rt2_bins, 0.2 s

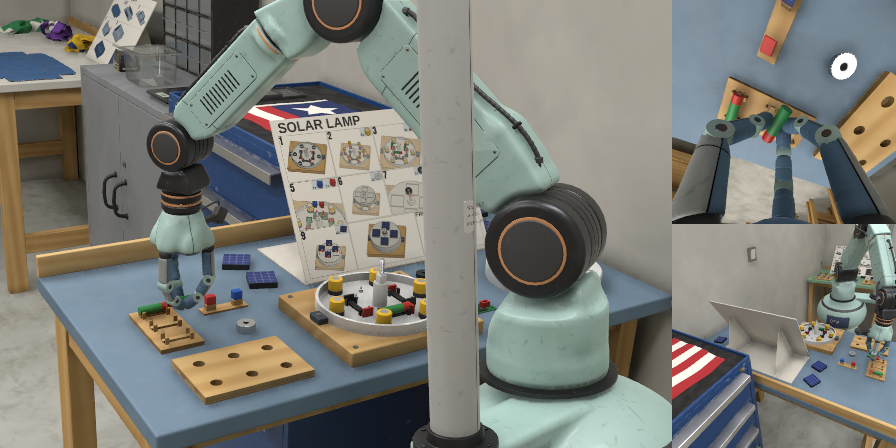R 476 205 56, 0 -1 -100, -99 17 0, 7, tips 0 -22 146, 6 3 145, -5 3 145. Base. Camera -664 842 655, 73 -60 -34, -62 -78 4

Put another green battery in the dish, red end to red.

0 115 99 139 125 124 102 255 128 128 128 128 128 128 128 128 128 128 128 128
